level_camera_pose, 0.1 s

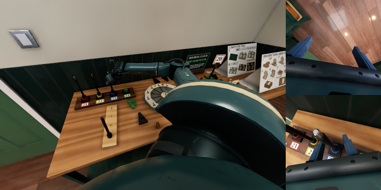R -232 377 597, -53 71 46, 66 0 75, 48. L -473 280 -277, -1 100 0, -50 0 -86, 110. Base. Head -53 40. Camera 501, 0 64 77, 100 0 0
R442594399447571546566500575048 L382570181499600500450500414110 B500500500 E500500

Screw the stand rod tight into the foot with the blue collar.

R442601398438559552565501576048
